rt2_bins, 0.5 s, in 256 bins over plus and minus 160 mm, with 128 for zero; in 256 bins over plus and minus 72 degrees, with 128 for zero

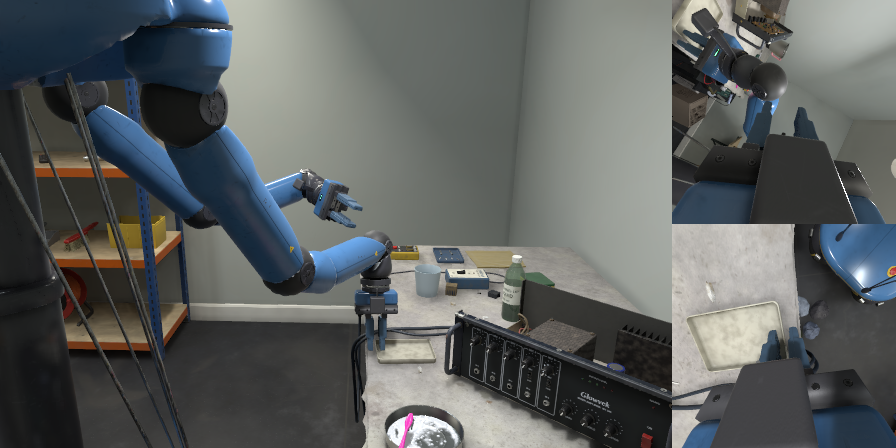R 549 -137 772, -17 -20 -97, -76 65 0, 16. L 606 3 1038, -17 -97 -17, 27 -21 94, 34. Base. Camera -277 -909 1393, 65 71 -28, 74 -67 0

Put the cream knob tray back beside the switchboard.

0 128 128 126 128 128 128 255 128 128 128 128 128 128 162 128 128 128
